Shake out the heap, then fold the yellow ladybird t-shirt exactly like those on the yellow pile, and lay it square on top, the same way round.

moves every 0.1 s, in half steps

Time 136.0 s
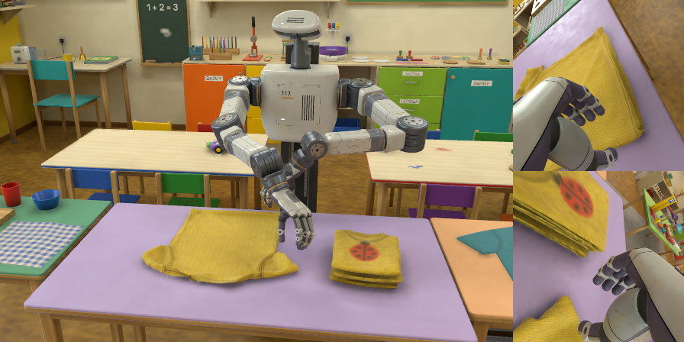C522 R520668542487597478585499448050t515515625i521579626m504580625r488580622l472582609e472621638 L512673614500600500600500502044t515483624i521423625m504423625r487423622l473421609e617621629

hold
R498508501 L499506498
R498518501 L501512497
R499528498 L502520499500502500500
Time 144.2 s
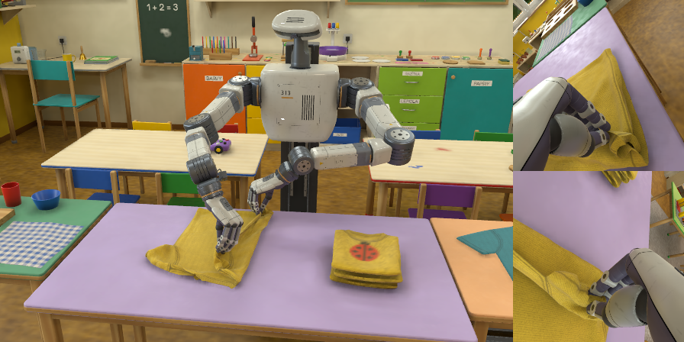C522 R473676547478596482590513458000t514540625i522554627m503552627r488547622l472549609e448622643 L496681616484599501599516498000t513460625i520449626m503450626r487452622l473451609e607631629

R487532501 L496510502499500503500
R489528500 L496508502
R494522500501498502500 L498508501
R498516501 L498508501
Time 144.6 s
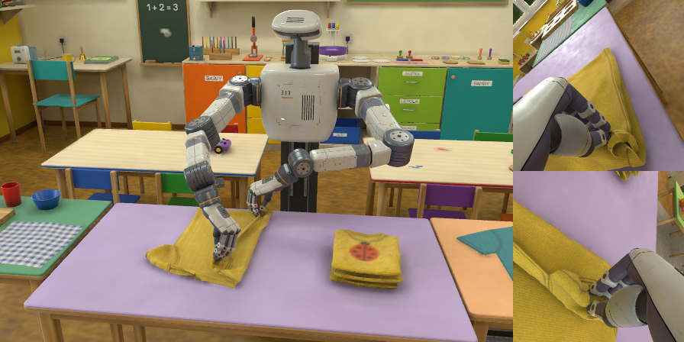C522 R470682548478596482590513459000t514540625i522554627m503552627r488547622l472549609e449625643 L495683617483598500598517498000t513460625i520449626m503450626r487452622l473451609e607633629

R500514500
R500508500
hold
hold
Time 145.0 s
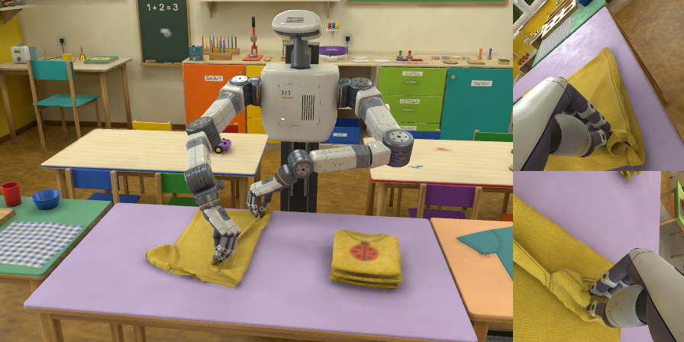C522 R470683548478596482590514459000t514540625i522554627m503552627r488547622l472549609e450625643 L495683617483598500598517498000t513460625i520449626m503450626r487452622l473451609e607633629

R497500499498500496500 L500500500501500497500
R497500499496500491500 L500500500501500493500
R497500499493500483500 L496500502499500487500
R497498499491498480500 L494500500499500483500e472472486
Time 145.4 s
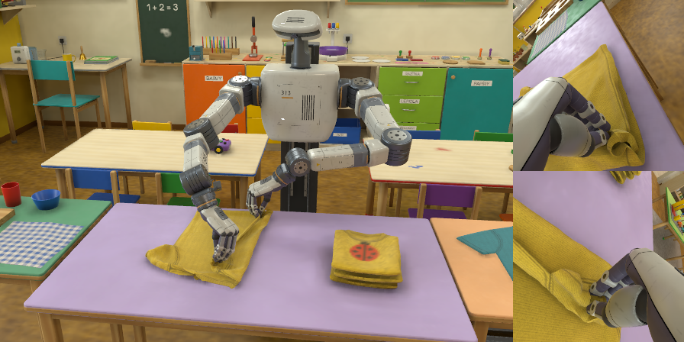C522 R470683548485597479591505459000t514540625i523554627m503552627r488547622l472549609e448627644 L495683617489599500599511498000t513460625i520449626m503450626r487452622l473451609e605632628

R496498500492498475500 L494500500499500481500
R496500500492498475500 L496500502500500478500
R496500500492498475500t503519493i498487495m501492496 L496500502500500478500
R496500500492498475500t503518494i498488496 L496498500500500478500
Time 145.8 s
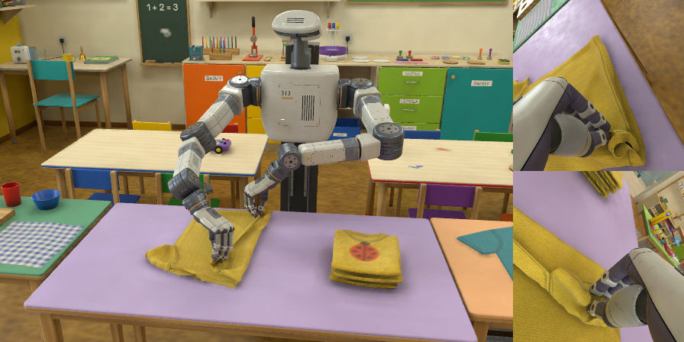C522 R470683547502596474591487461000t514540625i523554627m503552627r488547622l472549609e445631647 L494683617503600500600497498000t513460625i520449626m503450626r487452622l473451609e598626626

R496500500491498473500 L494500502500500480500
R497500499492496475500 L494500502500500480500
R497500499492496475500t503520493i497487495 L496500502500500480500
R500500500492498475500t503518494i497488496 L496500502498500479500
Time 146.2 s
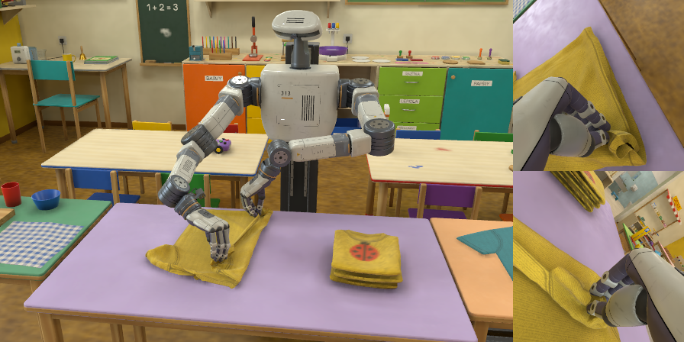C522 R470682547520593468588469464000t514540625i522555627m503552627r488547622l472549609e446634647 L494683617517598500598483498000t513460625i520449626m503450626r487452622l473451609e591622624

R496502502492498475500t503519493i498487495 L496500502498500479500
R496500500493496477500t503518494 L494500502499500481500
R497498497492498482500e546468470 L496500500500498485500
R503500501495498487500t503519493e547460474 L498502501500500489500
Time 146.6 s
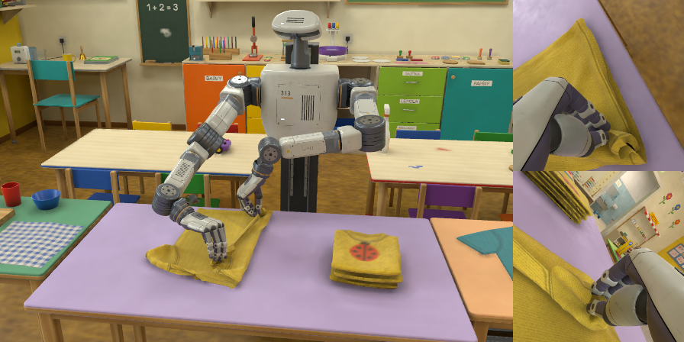C522 R470682547534587464582454467000t514541625i523555627m503552627r488547622l472549609e451631645 L494683617529596500596471499000t513460625i520449626m503450626r487452622l473451609e583619624

Rt502518494 Li499520491
R501500502t503519493
Rt502517494
hold
R500500500
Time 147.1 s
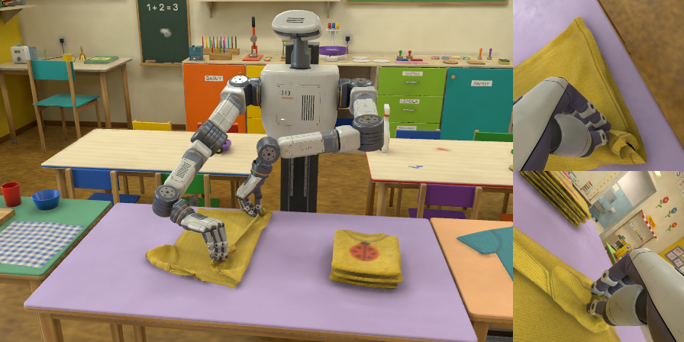C522 R470682547535586464582453468000t514541625i523555627m503552627r488547622l472549609e455628643 L493683617531595499595469498000t513460625i521449626m503450626r487452622l473451609e582619624

hold
hold
Rt502514495i498490496m501495496r499503500l500502501 Lt505472487i499516493m501507495r500498500l499498500
Rt501499498i498503499m501508499r499510501l497511502 Lt503491495i500499500m501495499r500493500l497489501
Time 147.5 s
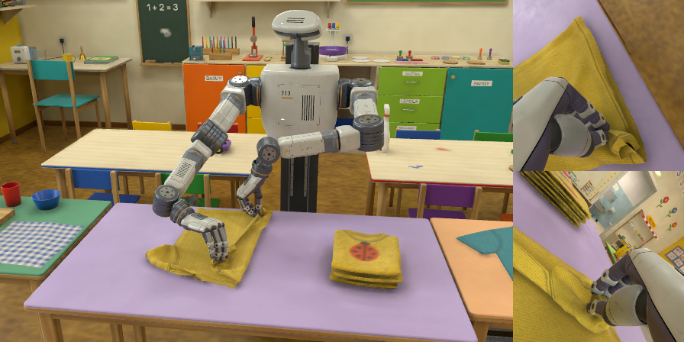C522 R470682547535586464582453468000t514541625i523556627m503553627r487549622l472551610e455628642 L493683617531595499595469498000t511459625i518448626m503448626r487451622l472450609e582619624

Rt501482499i499514500m501522500r498528502l499521501 Lt503513499i502486500m501484500r500478500l498477501
Rt501477500i499520499m501522499r499528501l500523500 Lt504521500i502479500m501482500r500477500l501476500
Rt500478500i499519499m501516498r501517498l502518498 Lt502524501i502480499m500486499
Rt500489500i499510499r502506498 Lt500513500i501489499m500490499r500492499
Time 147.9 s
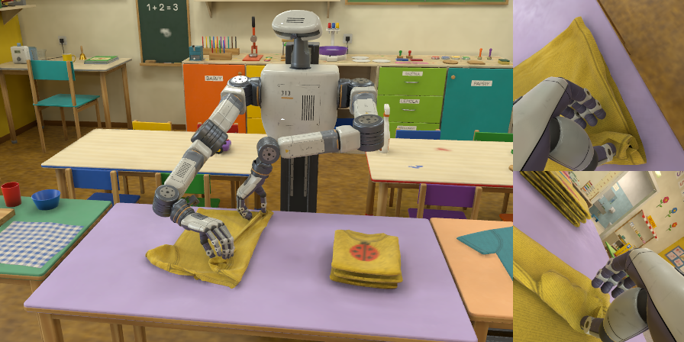C522 R471682547535586464582453468043t515518625i521576626m504576625r487576622l471576610e455628642 L493683618531595499595469498036t515480624i521427626m504430625r487427622l472424610e582619624

Ri500503499m500502499l501505499 Lt500504500
Rl501502500
Ri500499500
Lt500499500
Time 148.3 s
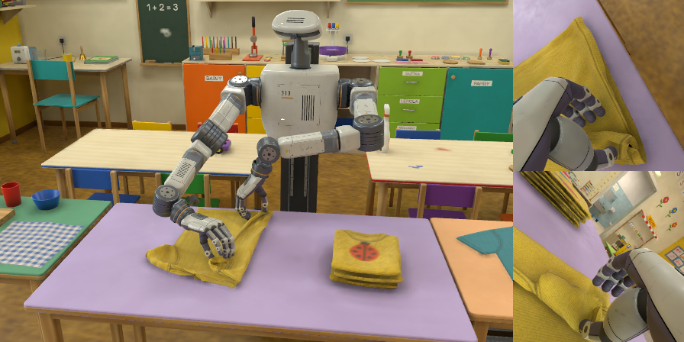C522 R470682547535586464582453468045t515516625i521577625m504577625r488577622l472579609e455628642 L494683617531595499595469498040t515481624i521426625m504426625r487425621l472423610e582619624

hold
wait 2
R499498498502500504500t500494500i500506500m500506501r500506500l500506500e480516510 L502496499502500504500t500507500i500494500m500494500r500494500l500493500
R500496500503500507500t500488500i500513500m500512501r500513500l501510500e457534522 L503490501500500511500t500515500i500485500m500485500r501486500l501487499
R503496507506498515500m500511500r500511500e444534528 L506486500500500520500r500486500
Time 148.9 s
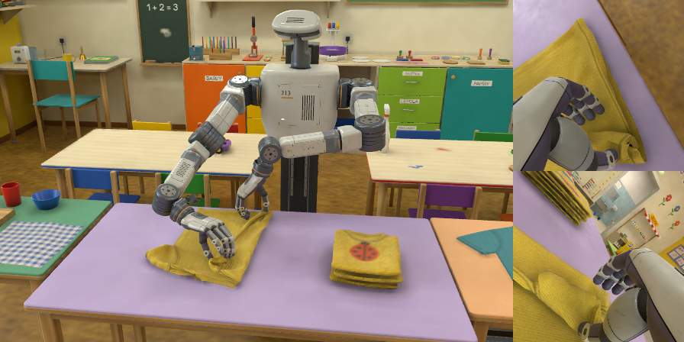C522 R470682547533588465583455467057t515511625i521583626m504583626r488584622l472586610e451631645 L494683617528596500596472498053t515487624i522419625m504419625r487419622l473416610e584619624

R505492511509498522500 L509482501500500526500m500492500
R506492510511498526500l499503499 L511482500501502528500r500497500l500499500
R508494508511498526500 L511486500501502528500
R507494506508496525500 L511490500502502525500
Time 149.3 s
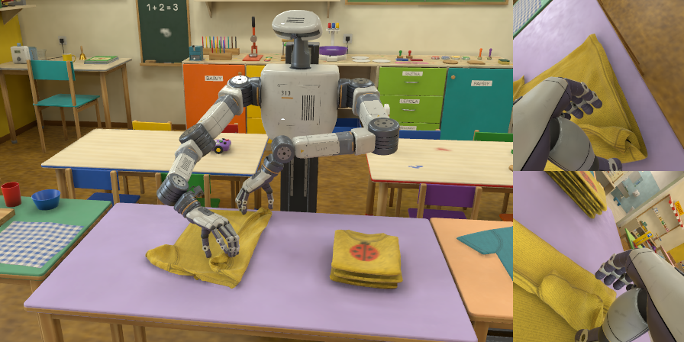C522 R471681549520593471589470466070t515504625i521589625m504590625r488590622l473590609e444633648 L495680618512599499599488497069t515495624i522411625m504411625r487410621l473411609e595622625

R505494507508496525500 L511494500502500525500l499499500
R505496507509498527500 L511496500502502525500l499498500
R507500506509498527500 L513500501501502523500
R508500503508498525500 L513502499500502522500e540522513
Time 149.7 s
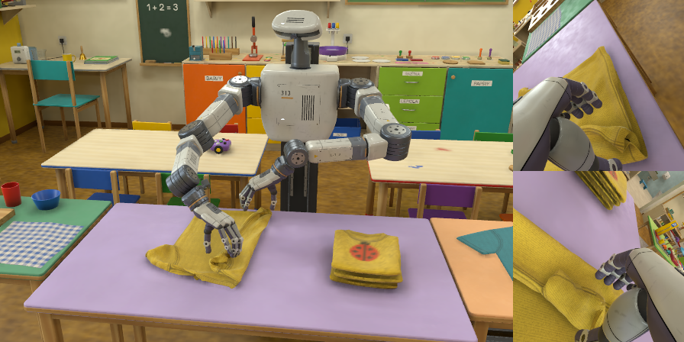C522 R471680551501597477594491467070t515504625i521589625m504590625r488590622l472590609e444629647 L496678618492600501600508496070t515496624i522411625m504411625r487410622l472410609e605628627

R508500503510498524500 L513506499500502522500e538520514
R510500502509498527500 L511510500501502519500e535524516
R510502502509498527500 L512510502501500517500
R509502501507500521500 L509508501501500513500
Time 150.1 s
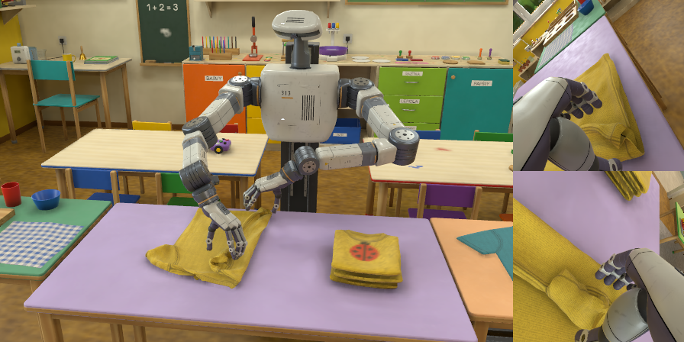C522 R472681552484597484594510468070t515504625i521589625m504590625r488590622l472590609e448625644 L498680618479598501598521495070t515496624i522411625m504411625r487410622l472410609e612632630

R505502502505500513500 L508506499500500511500
R503502501
R500500500501500502500
hold
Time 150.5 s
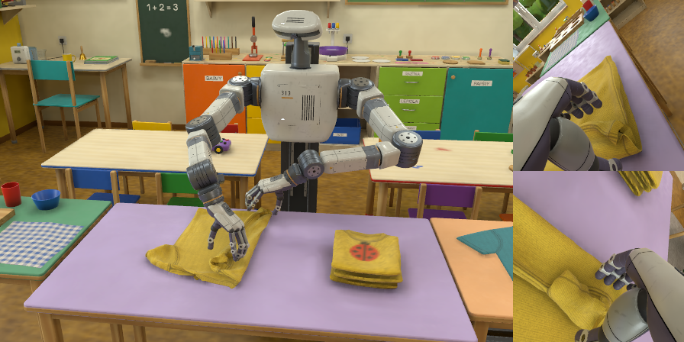C522 R473681552478597486593517469070t515504625i521589625m504590625r488590622l472590609e450624643 L499680618474596501596526495070t515496624i522411625m504411625r487410622l472410609e614635632

hold
R496500500 L496502502
R490500502 L492502501
R480502504 L484500504
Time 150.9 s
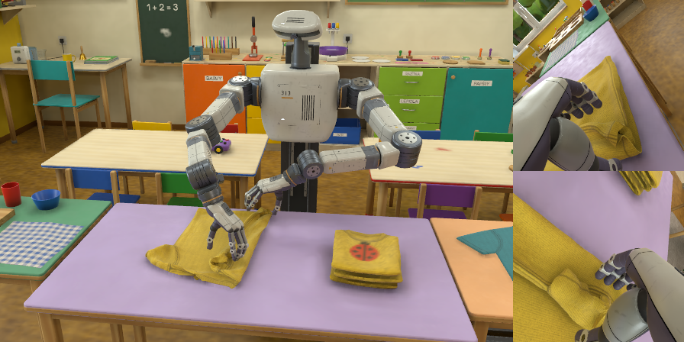C522 R472681552478596486593517468070t515504625i521589625m504590625r488590622l472590609e449624643 L498681618474597501596526495070t515496624i522411625m504411625r487410622l472410609e614635631

R474502505 L481500506
R471500503 L476500506
R471500503 L476500506
R472500505 L478500505
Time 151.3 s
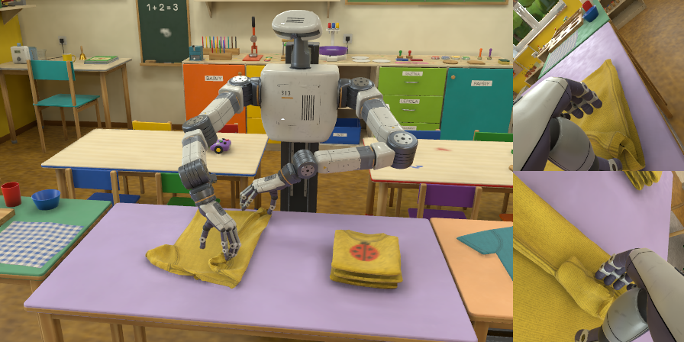C522 R467681553478597486593517468070t515504625i521589625m504590625r488590622l472590609e447624644 L494681619474597501596526495070t515496624i522411625m504411625r487410622l472410609e610635630

R472502505 L479500507
R470500506 L479500507
R470502506 L476500506
R472500505 L476500506
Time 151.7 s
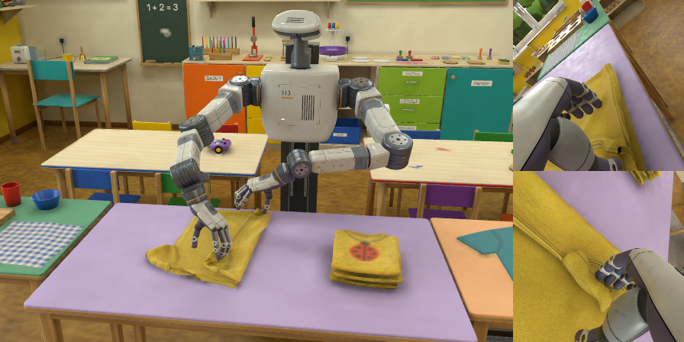C522 R461681554478597486593517468070t515504625i521589625m504590625r488590622l472590609e444624646 L490681620474597501596526495070t515496624i522411625m504411625r487410622l472410609e606635630

R474502505 L478500505
R477500503 L483500505
R484500502 L488500503
R492500501
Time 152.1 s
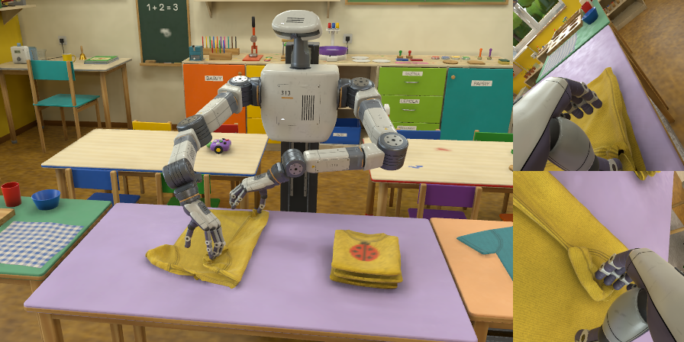C522 R456681555478597486593517468070t515504625i521589625m504590625r488590622l472590609e442624646 L486681621474597501596526495070t515496624i522411625m504411625r487410622l472410609e602636629

hold
hold
R496502500 L496500500
R487502501 L492500501
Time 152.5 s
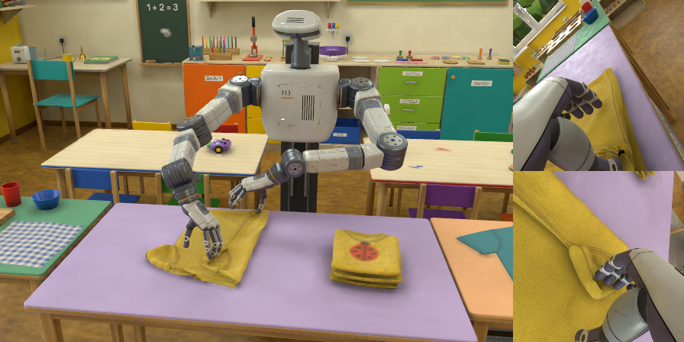C522 R455681555478597486593517468070t515504625i521589625m504590625r488590622l472590609e442624646 L485681621474597501596526495070t515496624i522411625m504411625r487410622l472410609e602636629

R480502504 L486500504
R472502505 L483500505
R466502506 L478500505
R459502506 L476500504e476494495
